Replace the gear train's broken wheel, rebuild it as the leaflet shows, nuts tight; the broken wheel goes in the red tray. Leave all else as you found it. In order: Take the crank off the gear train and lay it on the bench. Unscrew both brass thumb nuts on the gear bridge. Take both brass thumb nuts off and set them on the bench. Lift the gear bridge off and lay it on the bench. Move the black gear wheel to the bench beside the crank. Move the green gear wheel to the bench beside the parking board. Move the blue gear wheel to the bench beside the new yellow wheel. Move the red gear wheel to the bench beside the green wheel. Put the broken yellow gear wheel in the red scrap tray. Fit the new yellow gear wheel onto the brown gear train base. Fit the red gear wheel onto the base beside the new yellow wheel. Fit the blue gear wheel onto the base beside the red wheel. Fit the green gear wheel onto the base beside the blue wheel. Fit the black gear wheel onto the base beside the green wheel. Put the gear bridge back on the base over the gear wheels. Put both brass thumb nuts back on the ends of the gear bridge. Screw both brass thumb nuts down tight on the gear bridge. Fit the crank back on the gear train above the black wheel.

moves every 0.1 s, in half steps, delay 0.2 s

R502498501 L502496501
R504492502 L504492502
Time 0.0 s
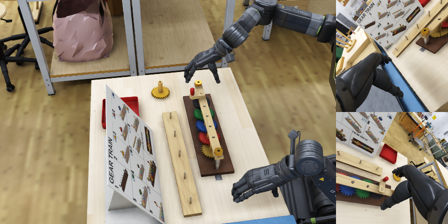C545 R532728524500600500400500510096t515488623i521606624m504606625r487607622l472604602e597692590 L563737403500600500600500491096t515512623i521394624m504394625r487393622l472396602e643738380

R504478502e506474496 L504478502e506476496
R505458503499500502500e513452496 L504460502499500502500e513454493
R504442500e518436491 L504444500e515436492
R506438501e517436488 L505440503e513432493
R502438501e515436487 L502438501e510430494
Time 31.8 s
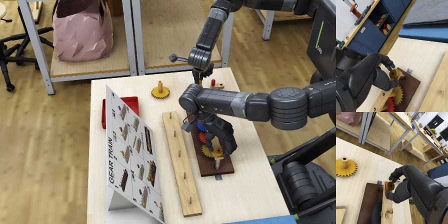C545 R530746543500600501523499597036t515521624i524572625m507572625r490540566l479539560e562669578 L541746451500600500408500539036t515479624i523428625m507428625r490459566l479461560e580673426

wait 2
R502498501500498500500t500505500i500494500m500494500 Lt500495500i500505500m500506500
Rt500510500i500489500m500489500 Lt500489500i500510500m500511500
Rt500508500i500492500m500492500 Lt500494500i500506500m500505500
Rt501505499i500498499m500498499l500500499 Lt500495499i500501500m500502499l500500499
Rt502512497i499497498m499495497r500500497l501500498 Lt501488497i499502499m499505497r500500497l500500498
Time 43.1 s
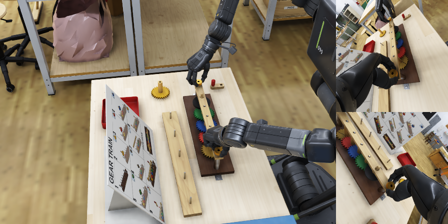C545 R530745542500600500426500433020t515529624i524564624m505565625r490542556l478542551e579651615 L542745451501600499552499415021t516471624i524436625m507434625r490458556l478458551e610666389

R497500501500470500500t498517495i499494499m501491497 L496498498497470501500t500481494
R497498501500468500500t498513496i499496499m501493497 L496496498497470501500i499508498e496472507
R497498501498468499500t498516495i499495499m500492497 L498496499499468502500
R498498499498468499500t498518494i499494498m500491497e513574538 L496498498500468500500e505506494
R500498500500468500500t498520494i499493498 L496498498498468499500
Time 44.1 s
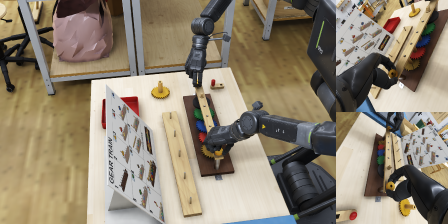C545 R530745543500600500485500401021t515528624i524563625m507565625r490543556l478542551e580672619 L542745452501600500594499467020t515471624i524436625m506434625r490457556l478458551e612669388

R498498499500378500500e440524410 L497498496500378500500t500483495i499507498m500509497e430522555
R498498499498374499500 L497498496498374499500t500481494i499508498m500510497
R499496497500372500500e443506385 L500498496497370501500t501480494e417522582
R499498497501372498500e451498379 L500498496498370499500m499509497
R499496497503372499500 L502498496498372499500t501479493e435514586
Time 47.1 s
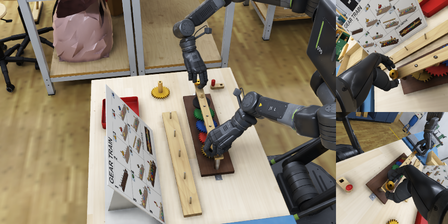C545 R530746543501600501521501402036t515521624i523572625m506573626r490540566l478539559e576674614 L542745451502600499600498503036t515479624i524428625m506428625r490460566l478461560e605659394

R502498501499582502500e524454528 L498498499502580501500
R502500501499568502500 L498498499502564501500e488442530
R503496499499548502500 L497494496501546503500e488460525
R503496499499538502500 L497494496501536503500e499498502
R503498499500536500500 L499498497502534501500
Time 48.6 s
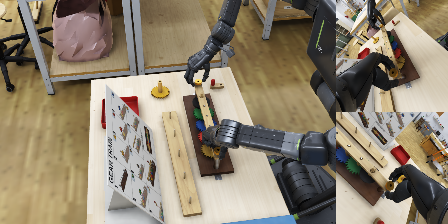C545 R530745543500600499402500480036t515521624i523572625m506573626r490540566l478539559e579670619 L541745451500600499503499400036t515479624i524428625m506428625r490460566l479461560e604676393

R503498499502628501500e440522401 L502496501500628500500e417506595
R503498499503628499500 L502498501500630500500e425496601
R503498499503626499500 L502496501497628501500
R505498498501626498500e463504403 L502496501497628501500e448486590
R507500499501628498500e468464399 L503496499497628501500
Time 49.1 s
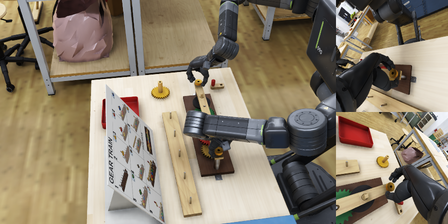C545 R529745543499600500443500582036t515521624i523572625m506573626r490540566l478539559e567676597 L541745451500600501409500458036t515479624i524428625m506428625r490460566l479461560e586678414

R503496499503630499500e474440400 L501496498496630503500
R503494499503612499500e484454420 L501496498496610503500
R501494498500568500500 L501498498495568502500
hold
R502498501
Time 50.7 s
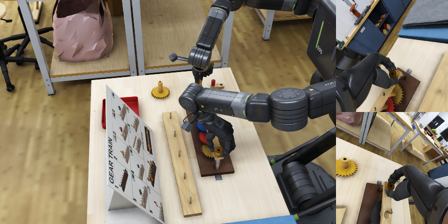C545 R530745543500600500522500597025t515526625i524565626m506567626r490540566l478539559e562668578 L541745451500600500408500539024t515473625i524436626m507433626r490460566l479461560e580673426

R501496503500380500500i499494498m500491497r500500497 L502498501499380502500i499507498m499510497r500500497l501499497e518518460
R501496503500374500500t499515496r500500497l501500498 L504498502500372500500r500500497l501499497
R501498503500374500500t499517495i499493498m500490497l500500498e525462571 L502496501500372500500t502485496i498508498r500500497e540510424
R501498503500374500500t499520494i499493498m500490496r500500497l500500498 L502498501502374501500t502483495m500511496r500500497l500500498
R501498503500374500500t499521493i499493498r500500497l500500498e542494604 L500498500502374501500t501485495m500510496r500500497l500500498e564494407
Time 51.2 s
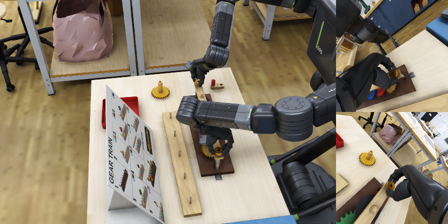C545 R530745542500600500443500582021t517529624i524564625m506565625r490540562l479540556e565659590 L541745451500600499409499458021t515471624i524436625m506435626r490460562l479460555e586677415

R501498503498372499500m500490496l500501498e554524621 L500498500500372500500t501483494i499509497m500511496l500500498
R501498503498374499500r500501497l500501498 L499498502500372500500t501481494i499510497r500499498l500499498
R499498502497378501500 L500498500499376502500t501480493m499512495
R499498502497392501500e544484555 L500496500501390503500r499499498l500499499e567468442
R499500502497408501500t498520493r500501499l500501499 L498498499501408503500t500480493r499499499l500499499
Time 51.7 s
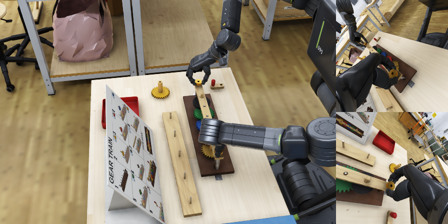C545 R530745542501600501401501489020t517529624i524564625m506565625r490541558l478541553e577660614 L542745451501600499493499400020t516471624i524436625m506435626r491459558l479460552e604674393

R499500502498418499500e508446493 L498498499499420502500t500481494i498509497m500510496r499499499
R499498502498436499500 L498498499499436502500m500511496r500499499l500499499
R497498501498454499500m500488496r499501499e491444464 L498496499499452502500t500479493r500498499
R496498503500466500500t499518494m500489496l500500499e494478481 L499498497500464500500
R497498501499468502500t499519494r500501499 L499498497500468500500
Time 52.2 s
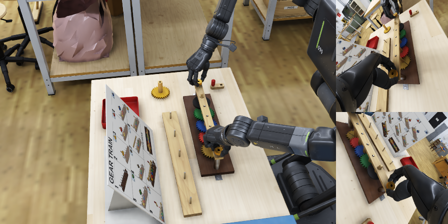C545 R531745543500600500431500427020t515529624i524564625m506566625r490542556l478542551e579649613 L542745451501600499559499419020t516471624i524437625m506435625r490458556l478458551e611665389

R497498501500468500500t499520493 L498498499500468500500e497478505
R498498499500468500500r500501500 L498498499497468501500e500494500
R498498499500468500500e511572537 L498498499497468501500
R498498499500466500500e508550524 L499498497498468499500t500481494e506520492
R498498499498452499500e505584521 L499498497498454499500e513546488
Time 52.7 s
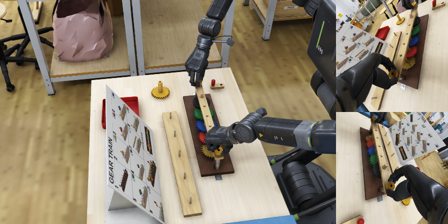C545 R530745543500600500453500412020t516529624i524563624m507565625r490543556l478542551e580658618 L542745452501600500579499439020t515471624i524437625m506435625r490457556l478458551e611661389

R498496499500434500500 L499498497498434499500
R499496502498422499500 L497498496499420502500t500486496i499506498m500509497
R497498501500404500500 L499498497499404502500
R498496499500388500500 L500498496500388500500t500483495i499507498m500510496
R498496499500374500500 L499498497500376500500t500480494i498509498m500511496
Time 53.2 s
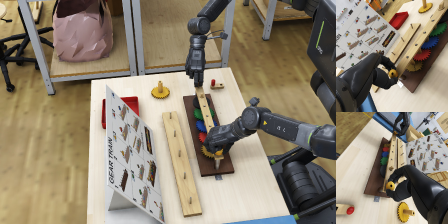C545 R530745543500600500509500400020t516529624i524563624m507565625r490543556l478542551e578674617 L542745452501600500600499492021t515472624i524436625m506435626r490457556l478458551e610671389

R498496499499370497500e439516389 L499498497500372500500t500479493i498509497e421522574
R499496497501372498500 L500498496498372499500t501479493
R499496497500372500500e452492382 L502498496498372499500e429524585
R502496496500372500500 L504498497498372499500i499507498e438520583
R502494496503372499500t497520494 L504498497498372499500e442484585
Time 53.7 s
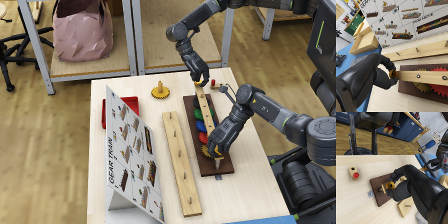C545 R530745543500600499586500450020t516529624i524564625m507565625r490543556l478542551e565678593 L541745452500600501565499576020t514472624i523438625m507435625r490457556l478458551e593677405

R502494496504372500500 L505498498499372497500e445450589
R502496496503372499500 L505498498499374497500e457432581
R504496497503406499500 L504496500500408500500e473452558
R504494497502452501500 L503496499500452500500
R503496499502486501500t498519494m499487495 Lt503479493m499512495
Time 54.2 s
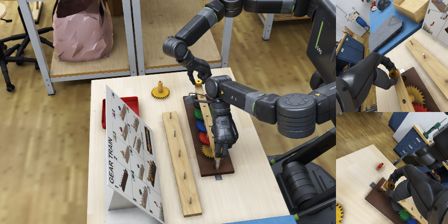C545 R530745543501600499583500556020t515530624i524564625m507566626r490543556l478542551e561673577 L541745451500600500460500591020t514472624i524437625m507435626r490457556l478458551e581668423

Lt503481495i498507498m499511496
Lt503479493i498508497m499512495
Rt498512496i499495499m500492497 Lt502486496i499505498m499508497
Rt500503499i500499499m500498499 Lt500497499i500501499m500502499
Rt500499500i500501500m500501500 L504496500500498500500t500501500i500499500m500499500
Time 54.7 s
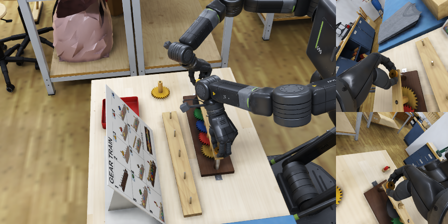C545 R530745543501600500579500561021t515530624i524565625m506566626r490543556l478542551e561673576 L541745451500600501455500589021t515472624i524437625m507435626r490457556l478458551e581668424

Rt500499500i500501500m500501500 Lt499501500i500499500m500498500
R503496499502516501500t499498500i500502500m500502500 L503498499500514500500t499501500i500498500m500498500
R504498500500558500500t499498500i500502500m500502500 L502498501500558500500t499502500i500498500m500497500
R504498500500600500500t500494500i500506500m500505500r500499502l500499501e505518527 L501498498499600502500t500506500i500493501m500494500r500501502l500501501e517466470
R504498502500622500500i499506500r500497504l501498505 L502498501499622502500t500506500r500504504l501503503
R502496501502626501500i499504500m500502499r500499505l501499504 L502496501500628500500t501503500i500495500r500501505l500501504
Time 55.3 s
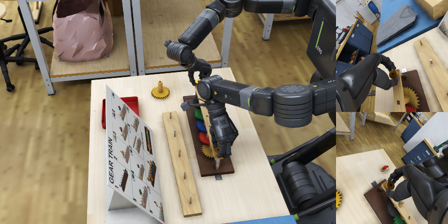C545 R530745542501600500592499540027t515527624i524568625m506570626r490543556l478542551e562676579 L541745451500600501476500597028t514476624i524434625m507431626r490457556l478458551e583665421

R501498503500626500500t500498500i500501500r500499503l501498504e525506589 L502498501500626500500r500501503l500501503e544466435
R502498501500626500500r500500502l501499504 L503498499500626500500t500499500r500499505l500501506
R504498502499628502500r500500502l500499504 L504498500502626501500t500499500
R504498502499630502500r500500502l500501503e557492618 L504498500503628499500e580524397
R504496502499630502500r500500502l500500502 L503498499502626501500m499501499r500500502
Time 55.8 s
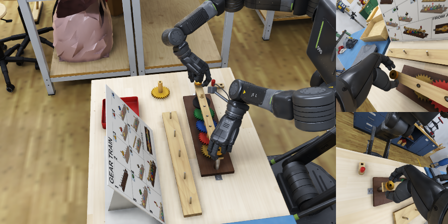C545 R530745543500600501580500440036t515522624i524573625m506572625r490541561l479539557e568677600 L541745451501600500574500568037t515479624i524428625m507427626r490459563l478461557e594658405

R503496499498622499500r500500502e556472586 L500498496502620501500
R503498499497602501500r500500502 L499496497501602503500r500501501
R502498501497586501500r500500502 L498496499502586501500r500501501
R502500501499574502500e526458529 L500500500503574499500l501500500
R502498501499564502500r500499501 L498498499502564501500
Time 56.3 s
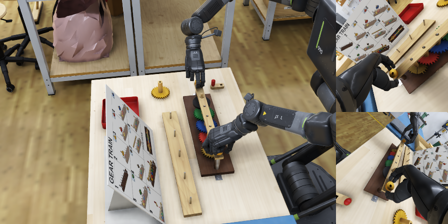C545 R530745543501600500494500400036t515521624i524573625m506572625r490541565l478539560e580671620 L542745451501600499597499477036t515479624i524428625m506428625r490459566l478461559e609658391

R503498499499552502500 L497496496501550503500e491464518
R504498500500544500500 L499496497501542503500e500502500
R504498500500542500500e499464493 L501498498500540500500e509540482
R503496499500542500500e500482496 L502498501500542500500e514568471
R503498499500540500500e503512508 L503498499500542500500
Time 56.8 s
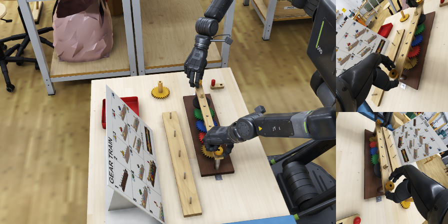C545 R530745543500600500449500414036t515521624i524573625m506572625r490540566l478539560e582661620 L541745451500600499576499435036t515479624i524428625m506428625r490460566l479461559e608654392

R503498499503546499500 L503498499500548500500
R502498501502562501500e504544511 L502496501500562500500e500536496
R499498502500576500500 L502498501500576500500e482558509
R499498502499590502500 L500498500502588501500
R498496499501606503500 L502500501500606500500e446546545
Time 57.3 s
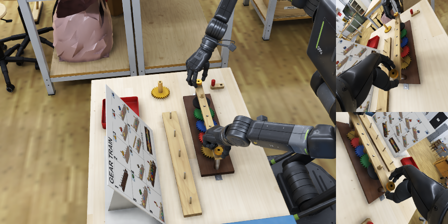C545 R530745543500600500418501442036t515521624i524573625m506572625r490540566l478539560e582667622 L541745451500600499542499409036t515479624i524428625m506428625r490460566l479461559e608668390

R501498498501620503500 L502498501500620500500
R501496498501626503500e438520413 L501496503500626500500e417516586
R502498501502628501500 L502498501500628500500
R503498499503626499500e446524397 L502498501500628500500e426504599
R504498500501626498500 L503498499497626501500
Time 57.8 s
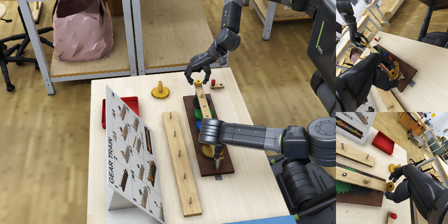C545 R530745543499600499405500532036t515521624i524573625m506572625r490540566l478539560e571673606 L541745451500600500452500412036t515479624i524428625m506428625r490460566l479461559e592676405

R505498498501626498500e462500401 L503496499497626501500e449490589
R505500498501626498500e468462399 L503496499497628501500
R503494499503628499500e473444402 L500496500497628501500
R503494499503612499500e484454420 L501498498495612502500
R503494499501566498500 L501498498495566502500
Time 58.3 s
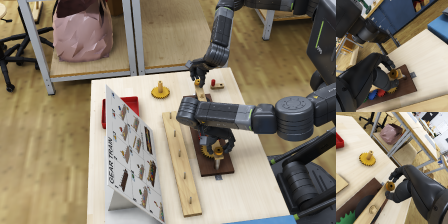C545 R530745543500600500482500598036t515521624i524573625m506572625r490540566l478539560e563670583 L541745451500600502400500500036t515479624i524428625m506428625r490460566l479461559e581674424

R501494498
R502498501500504500500
hold
hold
Rt500501500m500499500 Lt500498500i500501500m500501500
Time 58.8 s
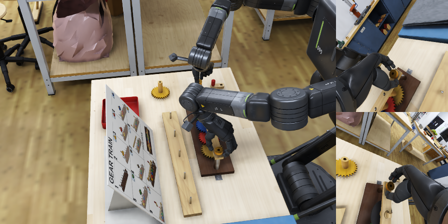C545 R530745543500600501522499597036t515521624i524573625m506572625r490540566l478539560e562668578 L541745451500600500408500539036t515479624i524428625m506428625r490460566l479461559e580672426

Rt500507500i500494500m500494500 L501498498t500492500i500507500m500506500
Rt500511500i500489500m500489500 Lt500489500i500511500m500511500
Ri500489500 Lt500495499i499502500m500502500r500500499
Rt500504499i499500500m500499500 Lt501488497i499504499m500504499r500500497l500499498
R503500499498492499500t501511496i499500499m500496497r500500498l501501498 L502498501500492500500t502481493i499506497m500507496l501500497
R502500501498452499500t501517494i498497498m500494496r500500497e503484513 L502498501500452500500t501486496i499505498m500506497r500500497
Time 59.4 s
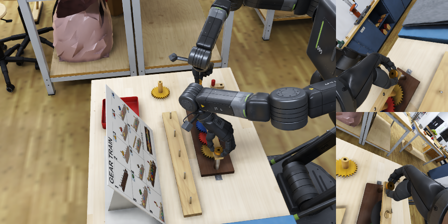C545 R530745543500600501522499597023t515527625i525564626m506566626r490540566l478539560e562668578 L541745451500600500408500539024t515473625i524434625m506433625r490460566l479461559e580672426

R502500501500408500500t501512496i499496498m500494497l501501497 L503496499500408500500t501488497r500500497l501500498
R503498504500380500500t500513497i499494499m500492498r500500497e513456545 L504496500502380501500t501489497i499504499r500500497l500500498e521520454
R503496504500372500500t500515496r500500497l500500498 L504496500502372501500r500500497l500500498
R501496503500372500500t500517495i500493498m500491497l500500498e526460573 L502496501500370500500t502487496i500505499m500507498r500500497l500500498e540506424
R501498503500372500500t500520494m500491497r500500497l500500498 L501496503500370500500t502484495i499506498m500508497l500499498
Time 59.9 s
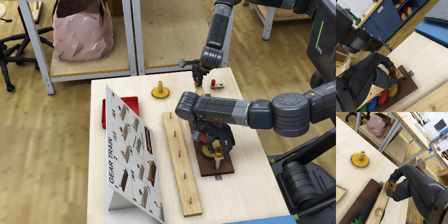C545 R530745542500600500461500592021t516529624i523564625m506566625r490540562l479540556e564660586 L541745451499600500402499478022t515471624i523435624m506433624r490460561l479461555e584676418

R501500503498370499500t499520494l500501498e544502609 L501496503500370500500t502482494i499507498m500509497r500499497l500499498e568492404
R501500503497370501500r500501497l500501498e556526626 L501496503501370503500t502483495l500499498
R500500504497372501500i499494499l500501498 L499496502501370503500t501482495i499509498m499511497
R498498504497374501500 L499496502501374503500r499499499l500499499e580472424
R499498502499394502500m499490496r500501498l500501498 L497496501502394501500t500484495i499508498m499509497
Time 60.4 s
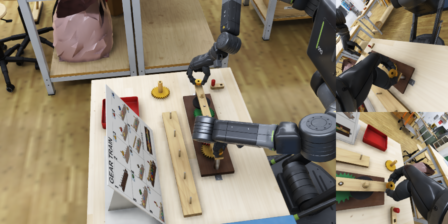C545 R530745542501600500400501498020t517529624i524564624m507565625r490541558l478541553e575660611 L542745451500600498485498401021t516470624i524435624m507434624r490459557l479460552e600674396

R499500502497412501500 L497496501502412501500t501482494i498508498m500510496r500499499l500499499
R499502502498426499500e506454492 L497498501502426501500r500498499e526456484
R499500502498434499500r499502499 L496498498499434502500
R497500501498450499500e488444461 L496496498499448502500t500481494
R496500500500464500500 L496496498499462502500
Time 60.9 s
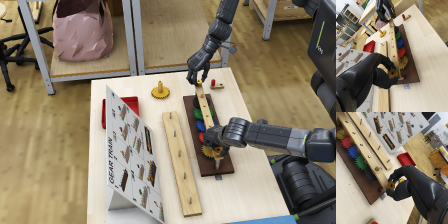C545 R531745542500600500425500434020t517530624i524564625m506566625r490542556l478542551e580651615 L542745451501600500552499414021t516471624i523436625m507434625r490457556l478458551e610665389

R496500500500470500500 L496498498499470502500
R496500500499468502500t498519493 L496498498499470502500e496472509
R497498501498468499500e513576545 L496498498498470499500e498484504
R498498499500468500500 L496498498498470499500e504498497
R498498499500470500500e510564525 L496498498498470499500e506512492
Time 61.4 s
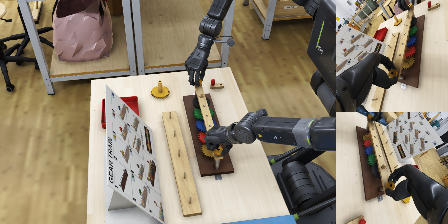C545 R530745543500600500449500414020t517529624i524563625m506565624r490543556l478542551e580655617 L542745451500600500576500435021t516471624i523436625m507434625r490457556l478458551e610657391

R498498499500468500500 L496498498499468502500e508526488
R498498499500452500500t496520494i499495498m500492497e502576510 L498498499497452501500e509552482
R498498499500430500500 L496498498497430501500e506578487
R497498501498414499500 L497498496498412499500e495578497
R496498498498398499500 L498500495500396500500
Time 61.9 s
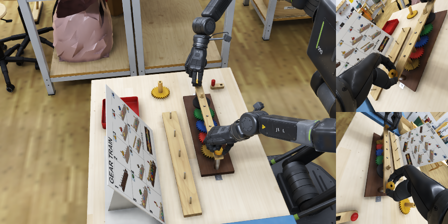C545 R530745543500600501486501401020t516529624i524563624m506565625r490543556l478542551e580671620 L542745452501600500595499469021t515471624i523436625m507434625r490457556l478458551e612667388

R496498498498382499500 L497498496499382502500
R497498496498370499500 L497498496499372502500e422522566
R497496496500374500500 L497498496497376501500
R500492496501414498500m500489496 L500494496498414499500
R500488496501458498500 L502492496498458499500
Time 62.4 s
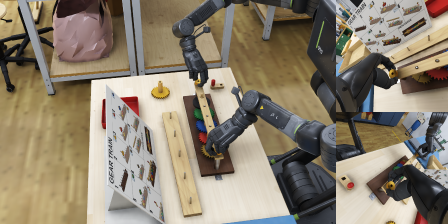C545 R530745543500600499565500424020t515530624i524564624m506566625r490543556l478542551e569679602 L541745452500600501586499551021t516471624i523436625m507435625r490457556l478458551e599676398

L502492496
Lt501486496i500504499m499506498
Lt501487496
Rt500512496i499497499m500490496 L503498499
Rt500511497
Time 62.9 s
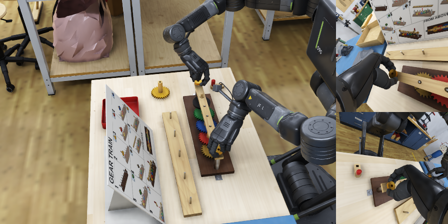C545 R530744542500600499584499446020t513530624i524564624m506567625r490543556l478542551e567679596 L541744451500600500568500574021t515471624i523436625m506434625r490457556l478458551e596677402

Rt501511497
Ri500498500m500491497
R504496502 L504498502
hold
hold
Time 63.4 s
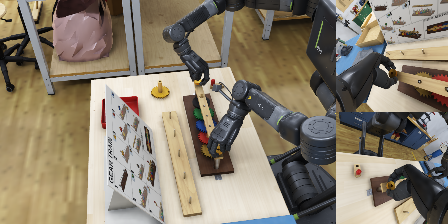C545 R530744543501600500584499446021t513529624i524564625m506567625r490543556l478542551e567679597 L541744451500600500568499573021t515471624i524436625m506434625r490457556l478458551e595677402

hold
R503490499t501513496i499497499e497490496 L502490501
R500484500500506500500 L505484498500506500500
R482478500500534500500 L522478491500534500500
R461480503500568500500 L544478479500566500500e571476430
